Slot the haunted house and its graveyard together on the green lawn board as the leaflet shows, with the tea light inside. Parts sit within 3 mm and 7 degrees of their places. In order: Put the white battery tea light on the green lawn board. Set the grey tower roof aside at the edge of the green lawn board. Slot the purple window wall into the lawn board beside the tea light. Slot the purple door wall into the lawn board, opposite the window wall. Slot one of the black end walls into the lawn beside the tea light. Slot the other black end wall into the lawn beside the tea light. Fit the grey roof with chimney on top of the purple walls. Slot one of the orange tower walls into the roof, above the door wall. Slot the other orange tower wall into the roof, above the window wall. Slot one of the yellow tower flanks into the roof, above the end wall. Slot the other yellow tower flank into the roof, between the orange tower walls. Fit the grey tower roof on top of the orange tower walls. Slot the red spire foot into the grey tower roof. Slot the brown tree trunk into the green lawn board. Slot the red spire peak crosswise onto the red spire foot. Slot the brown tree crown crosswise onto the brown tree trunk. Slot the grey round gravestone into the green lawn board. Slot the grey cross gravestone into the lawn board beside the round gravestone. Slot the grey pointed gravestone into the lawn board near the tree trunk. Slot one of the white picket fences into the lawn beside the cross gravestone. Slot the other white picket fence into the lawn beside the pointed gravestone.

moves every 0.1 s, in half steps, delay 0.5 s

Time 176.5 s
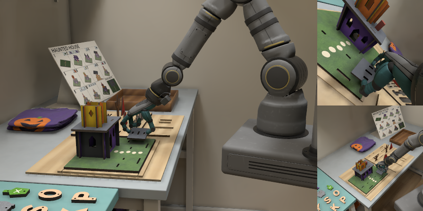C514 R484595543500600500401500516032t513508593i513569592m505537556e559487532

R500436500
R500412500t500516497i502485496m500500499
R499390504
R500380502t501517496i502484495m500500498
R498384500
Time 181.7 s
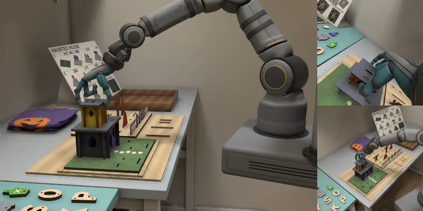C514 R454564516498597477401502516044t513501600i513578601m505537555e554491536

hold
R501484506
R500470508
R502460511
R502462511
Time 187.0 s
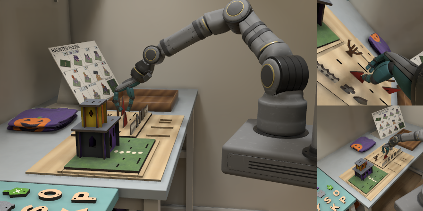C514 R470586588500600500401500516016t513525605i518554605m503554606e564507564

hold
hold
R502500500t500504500i500497500m500496500
Rt500506500i500495500m500494500
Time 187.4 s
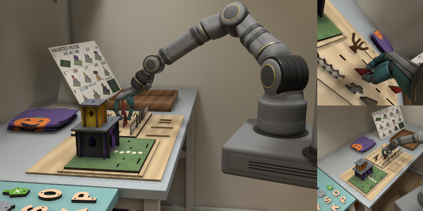C514 R470594588500600500401500517016t513525605i518554605m503554606e561509565

Rt500506500i500494500
Rt500505500i500494500m500494500
Rt500505500i500494500m500494500
Rt500505500i500494500m500494500
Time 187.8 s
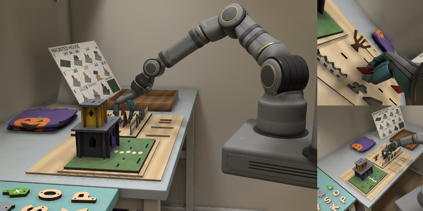C514 R470596588500600500401499517016t513525605i518554605m503554606e560510565

Rt500502499i500497499m500499499
Rt501507497i500496498m500498498
R500498500i500496498
R500490500t501508497i500498498
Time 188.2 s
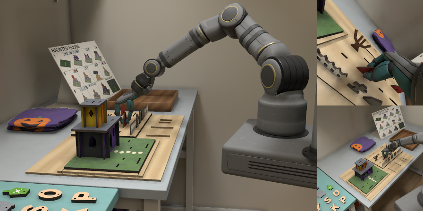C514 R470596588500600500401499517003t513531605i518547606m503547606e561510565

R500478500i500499498
R500472502
R500470502
R500480500
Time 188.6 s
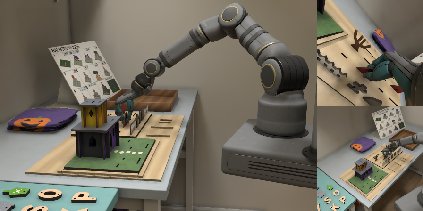C514 R470596588499600500401499517001t513531605i518544606m503545605e561510565

Rt500506498i499496498
hold
hold
R500484500
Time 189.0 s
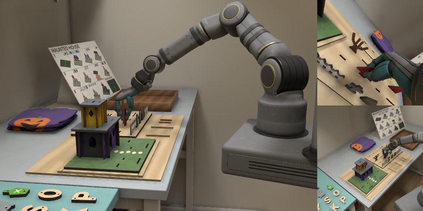C514 R470593588499600501401499517000t513533604i518546605m503545605e561509565

R499466496
R494446478500500498500
R490436457499498496500
R483432429499498494500e498458459
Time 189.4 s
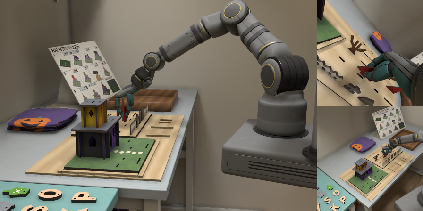C514 R470591588500600500401499517000t513533604i518546605m503546605e562508564

R481436409501498494500e492454447
R477438398502498492500e489454441
R478440394502498492500e487460440
R477440396502500492500
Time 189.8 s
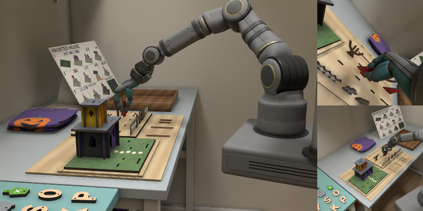C514 R469584586500600501401500517000t513533604i517546605m503546605e563505563

R477440396502500492500
R475440395499498494500
R476440393499498494500
R475440395501498494500
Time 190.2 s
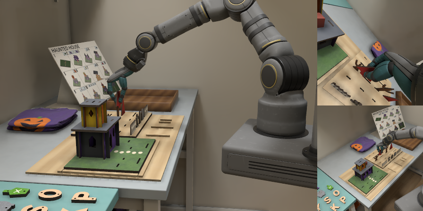C514 R466572569504600501401504515000t513533604i517546605m503546605e562497553

R477440396502498492500
R477440396502498492500
R477442398500498492500
R478458402
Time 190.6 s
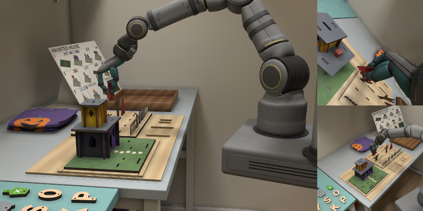C514 R461561550509600502401508515000t513533604i517546605m503546605e559491543

R481482411501500496500
R487516440501500496500
R495542473500500498500
R498548498
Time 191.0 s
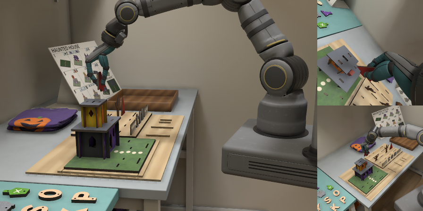C514 R457550530513599503402513514000t513533604i517546605m503546605e555490535

R498536502e494508509
R497520504
hold
hold
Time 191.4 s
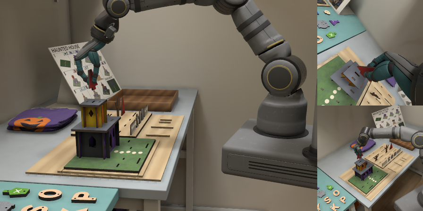C514 R454549516517599503402516514000t513533604i517546605m503546605e549492529

hold
hold
hold
hold
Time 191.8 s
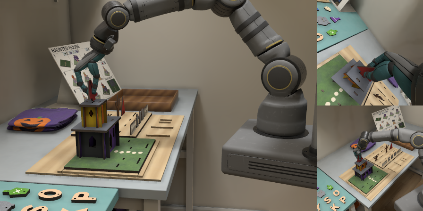C514 R454555516516599503402516513000t513533604i517546605m503546605e548493530

R502500500500498498500
R502500500502494498500
R500502500
hold
R500504502
hold
R498502502
R498502502
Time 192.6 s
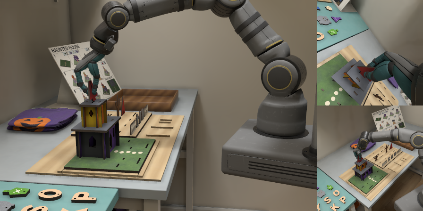C514 R454555516517598504402516512000t513533604i517546605m503546605e548493531

R495502503
hold
R500502502
hold
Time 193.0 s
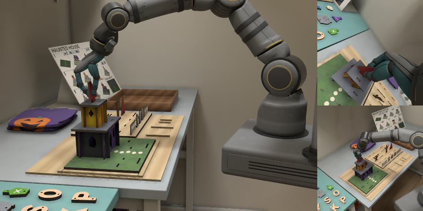C514 R454556516517598505402516511000t513533604i517546605m503546605e548494531

hold
hold
hold
R506498501502500509500
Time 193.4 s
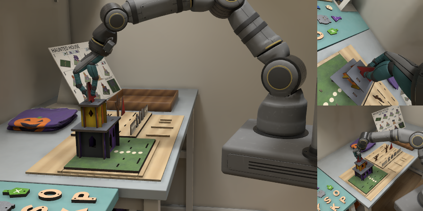C514 R453556516517598505402516511000t513533604i517546605m503546605e547494531

R510498500506500520500
R513500498505500525500
R511502498505500525500
R508504500504500521500
R506504499503500515500
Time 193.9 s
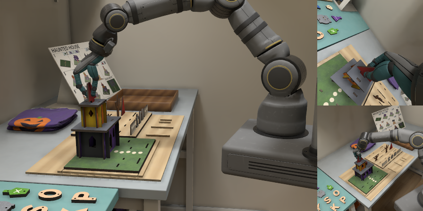C514 R453557516517598505402516511000t513533604i517546605m503546605e547494531

R504504501500500508500
R500504502t499504499i500497500
R500502502t500501500i500499500m500499500
Rt500499500i500501500m500501500
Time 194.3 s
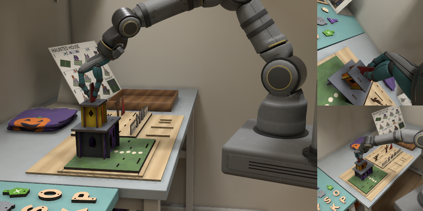C514 R454557515502600508401501512000t513533604i517546605m503546605e553489528

Rt500499500m500502500
Rt500498500i500502500m500502500
Rt500498500i500503500m500503500
Rt500495500i500506500m500507500
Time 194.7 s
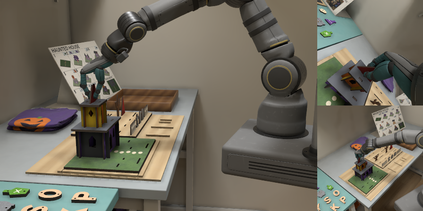C514 R455558515497600509401495511001t513533604i518546605m503546605e556487527

Rt500495500i500505500m500506500
hold
hold
hold
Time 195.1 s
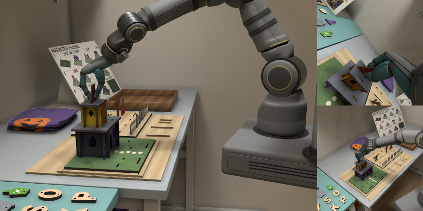C514 R455558515497600509401496511004t512531604i518548605m503547606e556488527

hold
R500484500
R502466498
R502446498t500499500
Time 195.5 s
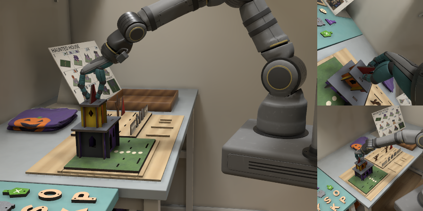C514 R455558515497600509401496511015t512526604i518553605m503554606e556488527

R502432500
R502420513
R502422533
R500464563494500499500
R501514592490502500500
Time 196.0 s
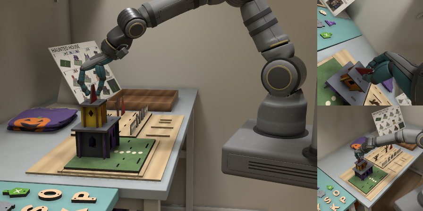C514 R455554515497600509401496511015t512526604i518553605m503554606e556487526

R500556606488502500500
R500572606488502500500e493520558
R501578602488502500500e489528565
R501578602488502500500
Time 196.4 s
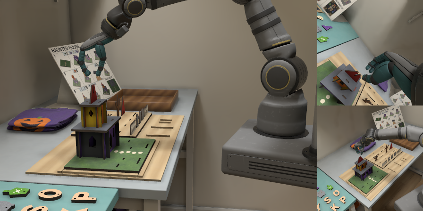C514 R455541518496600509401495511016t512525604i518553605m503554606e560485526

R501578602488502500500
R500578604488504500500
R500578604488504500500
R501578600488502500500
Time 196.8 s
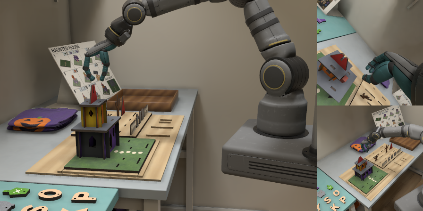C514 R455550536497600501401497513016t512525604i518553605m503554606e560487534

R501574590488502500500
R502568574490502500500
R501558545
R500544518
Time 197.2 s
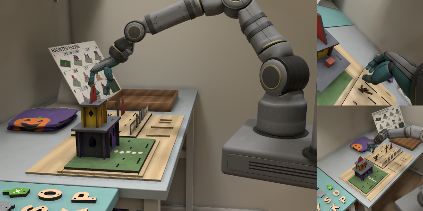C514 R455565555497600494401498515016t512525604i518553605m503554606e557495546

R499526504
hold
hold
hold
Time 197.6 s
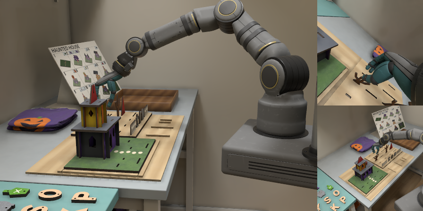C514 R455578570498599486401500516016t512525604i518553605m503554606e555506559

hold
hold
hold
hold
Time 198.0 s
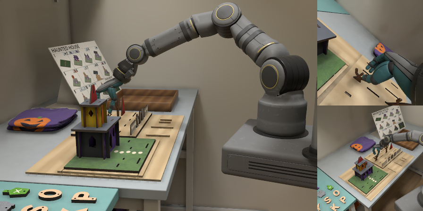C514 R455583571498599486401500516016t512525604i518553605m503554606e554509561

R500500498
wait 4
R502498498 B501499500
R503498493 B503498500
R506498489 B505496500
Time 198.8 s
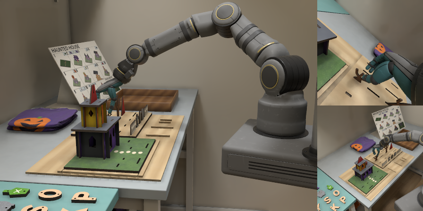C514 R455583571498599486401500516016t512525604i518553605m503554606e554509561

R507500483 B507494500
R510500480 B508493500
R511500476 B509492500
R514500470 B511491500
R514500468 B512490500
R514500468 B512490500
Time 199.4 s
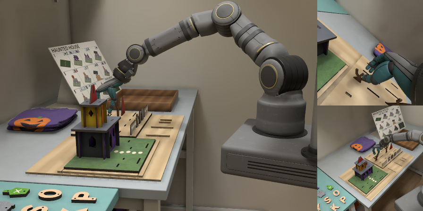C514 R455583571497599486401500516016t512525604i518553605m503554606e554508561

R514500468 B511490500
R514498470 B510490499
R514500472 B510491499
R511498476 B509492500
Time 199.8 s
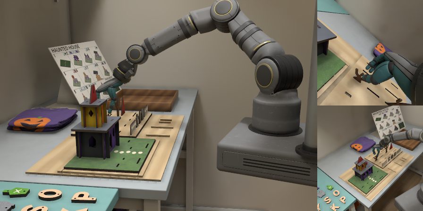C514 R455583571497599487401500516016t512525604i518553605m503554606e553505564

R508500479 B507494500
R507498485 B505495500
R506498489 B504497500
hold
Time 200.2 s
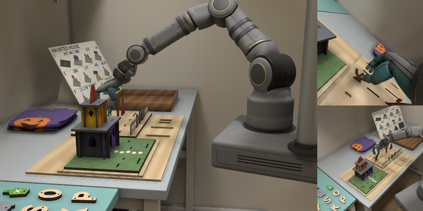C514 R455583571497599486401500516016t512525604i518553605m503554606e552501567

hold
hold
hold
hold
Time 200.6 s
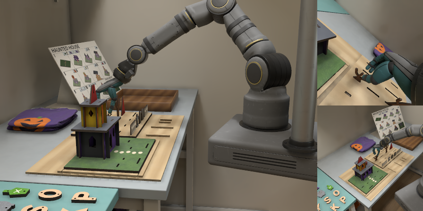C514 R455583572497599486401500516016t512525604i518553605m503554606e551499569

R500512500
R500524500
R500538500
R500542500
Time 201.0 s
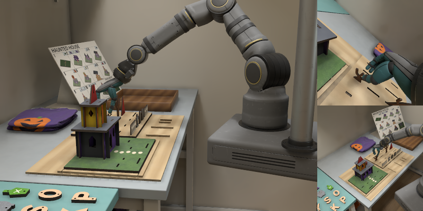C514 R455583571497599486401500516016t512525604i518553605m503554606e551498569

R502540500
R502532500
R502520500
R500510500
hold
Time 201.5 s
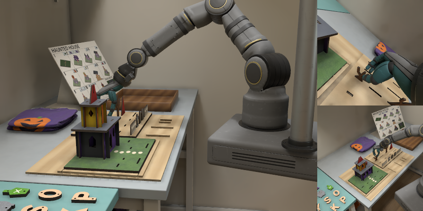C514 R455587571498599486401500516016t512525604i518553605m503554606e549500569

Rt500503500i500497500m500496500
Rt500505500i500495500m500494500
Ri500495500
Rt500505500i500495500m500494500
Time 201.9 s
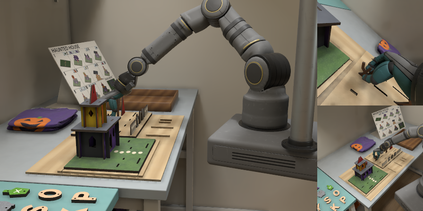C514 R456593571498599486401500516016t512525604i518553605m503554606e547502570

Rt500504500i500495500m500494500
Rt500504500i500495500m500494500
R500496502t500505500i500495500m501497499
R500488502t501504499i500498499
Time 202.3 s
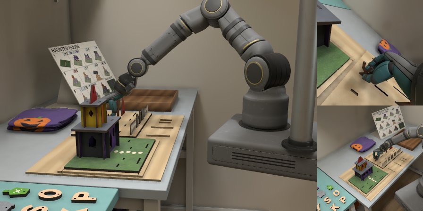C514 R455593571498599486401500516011t512527604i518551605m503551606e547502570

R500478502t501507497i500497498m501498498
R502472500i500496497
R502472500t501510497i500495498m500494498
R500480500m500495499
